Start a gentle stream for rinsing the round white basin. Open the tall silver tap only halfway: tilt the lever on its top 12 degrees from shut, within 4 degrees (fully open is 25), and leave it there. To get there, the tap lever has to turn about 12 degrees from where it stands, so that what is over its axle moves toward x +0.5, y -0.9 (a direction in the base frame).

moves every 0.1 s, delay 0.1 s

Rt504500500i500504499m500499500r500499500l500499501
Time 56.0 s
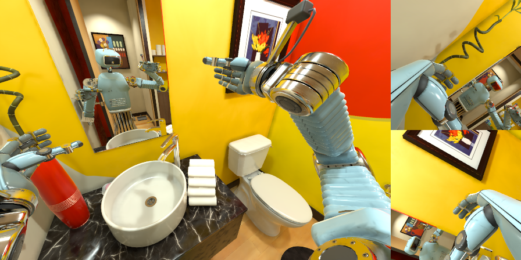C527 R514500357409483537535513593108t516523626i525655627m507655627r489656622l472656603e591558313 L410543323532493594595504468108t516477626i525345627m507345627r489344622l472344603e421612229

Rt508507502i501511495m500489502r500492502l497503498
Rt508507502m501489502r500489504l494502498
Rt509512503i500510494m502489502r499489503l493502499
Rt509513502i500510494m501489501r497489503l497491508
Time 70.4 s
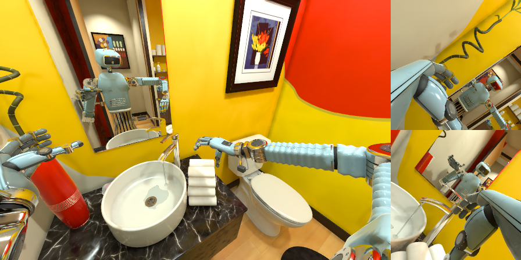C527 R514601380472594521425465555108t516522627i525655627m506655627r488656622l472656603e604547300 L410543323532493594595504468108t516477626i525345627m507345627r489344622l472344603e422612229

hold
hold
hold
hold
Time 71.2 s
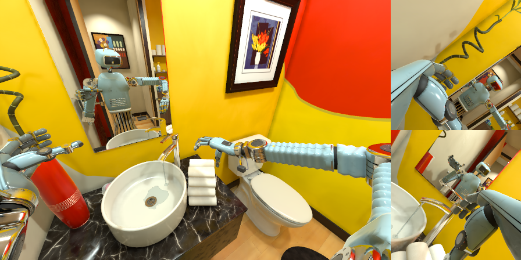C527 R514601380472594521425465555108t516522627i525655627m506655627r488656622l472656603e604547300 L410543323532493594595504468108t516477626i525345627m507345627r489344622l472344603e422612229

hold
hold
hold
hold
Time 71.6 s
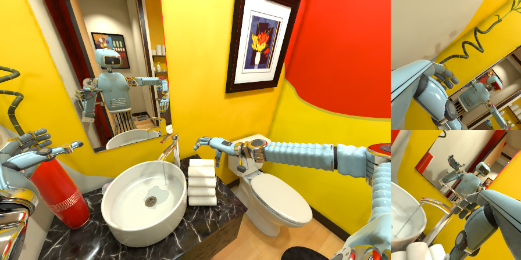C527 R514601380472594521425465555108t516522627i525655627m506655627r488656622l472656603e604547300 L410543323532493594595504468108t516477626i525345627m507345627r489344622l472344603e422612229

hold
hold
hold
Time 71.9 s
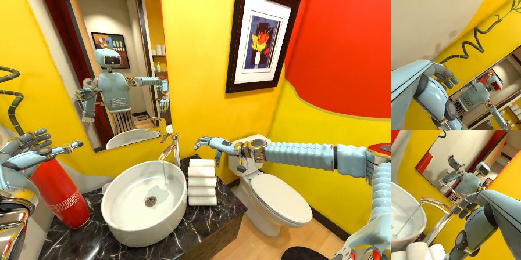C527 R514601380472594521425465555108t516522627i525655627m506655627r488656622l472656603e604547300 L410543323532493594595504468108t516477626i525345627m507345627r489344622l472344603e422612229

hold
hold
hold
hold
hold
hold
hold
hold
hold
hold
hold
hold
hold
hold
hold
hold
hold
hold
hold
hold
hold
hold
hold
hold
hold
hold
hold
hold
hold
hold
hold
Rt500501500
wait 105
done
